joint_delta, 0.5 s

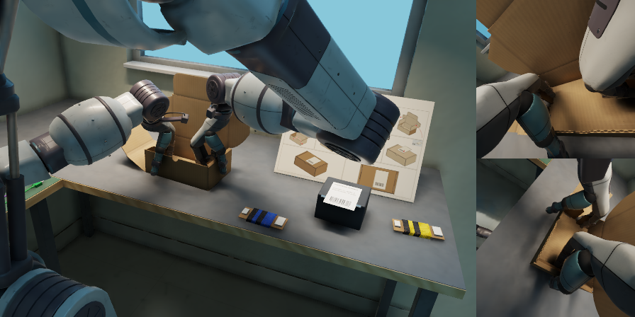R joints 55 31 -71 92 57 -74 -24, 589 -66 41, -3 -41 -91, 18 89 -41, 11, tips 21 39 153, 22 86 155, 9 54 93. L joints 17 13 -27 105 -8 -86 42, 591 116 29, -9 4 -99, -96 -27 8, 112, tips 14 20 149, 29 -123 153, 5 -102 154. Torso joints 567. Base. Camera -349 -413 575, 86 26 -44, 31 -95 5

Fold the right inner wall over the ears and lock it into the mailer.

R504498498496499493499489t504531489i505472491m500500492 L506493496480486489507497t503497501i494494498m502508500 T499 B500500500
